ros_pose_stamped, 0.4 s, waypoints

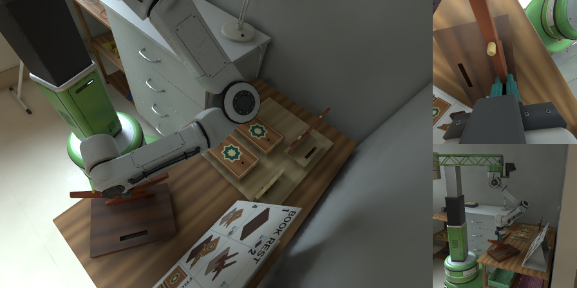R 413 -260 101, 0 0 -100, -69 72 0, 12. Base. Camera 728 -381 776, -19 52 -83, 88 47 9
pose: {position: {x: 0.4134, y: -0.2600, z: 0.1011}, orientation: {x: 0.373, y: -0.928, z: 0.000, w: 0.002}}
gripper: {position: 0.0117}
base: {forward: 0.0000, left: 0.0000, turn_left: 0.000}

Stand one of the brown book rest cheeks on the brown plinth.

pose: {position: {x: 0.4136, y: -0.2600, z: 0.0988}, orientation: {x: 0.374, y: -0.928, z: 0.001, w: 0.002}}
gripper: {position: 0.0357}
base: {forward: 0.0003, left: 0.0001, turn_left: 0.000}
